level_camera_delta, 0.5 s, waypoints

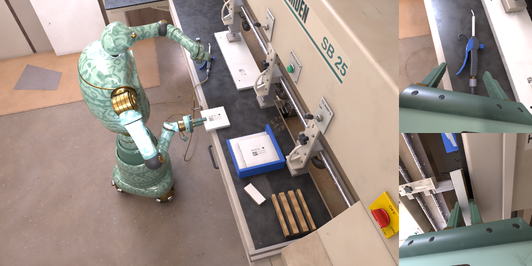R -28 1470 1121, 97 -1 24, 1 100 0, 17. L -35 1385 1541, 13 82 56, 97 0 -22, 85. Base. Camera 2379, -3 82 58, 100 4 0

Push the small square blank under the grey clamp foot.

R492499498499501501515 L500500500 B500500500
